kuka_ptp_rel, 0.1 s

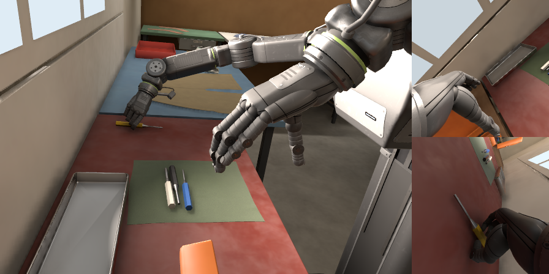R joints 71 47 -88 50 131 -51 -109, 639 -341 -1, 40 -5 -92, 13 99 0, 12, tips 14 22 90, 15 55 91, 5 37 62, -9 34 55, -18 33 49. L joints 148 79 -130 130 80 -72 51, 440 299 254, 0 0 -100, -100 0 0, 81, tips 13 10 103, 18 -89 104, 3 -90 105, -11 -90 102, -24 -88 86. Torso joints 672. Base. Camera 560 612 425, -15 -89 -42, -99 12 10

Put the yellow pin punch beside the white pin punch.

R: PTP_REL {A1 -0.01, A2 -0.04, A3 0.02, A4 -0.09, A5 0.02, A6 -0.04, A7 -0.05}
R: GRIP(7.5)
R: SET_thumb({thumb_x -0.3, thumb_y 1.1, thumb_z 0.0})
R: SET_index({index_x -0.1, index_y -1.9, index_z 0.4})
L: PTP_REL {A1 -0.02, A2 -0.06, A3 0.00, A4 -0.02, A5 0.01, A6 0.02, A7 0.03}
